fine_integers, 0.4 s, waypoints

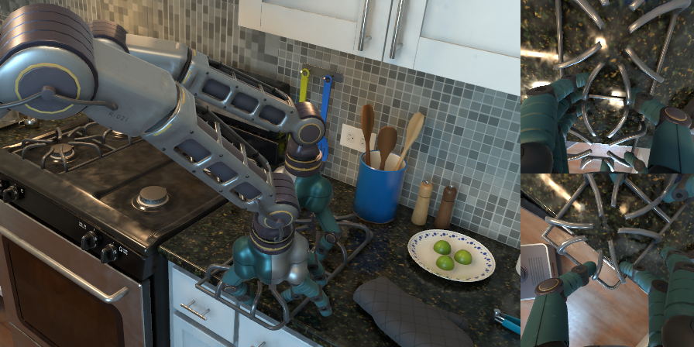R 844 76 48, 8 36 -93, 99 -9 5, 50, tips 0 -39 232, 37 126 231, 0 39 235, -37 126 231. L 957 270 41, 7 10 -99, 78 -62 -1, 97, tips 0 61 231, 37 -45 234, 0 -65 234, -37 -57 234. Camera 638 -855 877, 16 86 -48, 99 -15 6
84436,7626,4754,-21262,-19634,-4542,4977,0,-3895,23160,3685,12620,23150,0,3912,23471,-3685,12627,23141,95657,27008,4105,-27727,-13431,-1608,9720,0,6071,23141,3685,-4537,23433,0,-6480,23427,-3685,-5698,23402

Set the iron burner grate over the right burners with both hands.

84434,7621,6754,-21167,-19714,-4537,3504,0,-3209,22994,3685,12530,23192,0,2457,23086,-3685,12537,23184,95657,27002,6105,-27727,-13415,-1612,8280,0,3879,22772,3685,-3352,23157,0,-5207,23330,-3685,-4299,23226
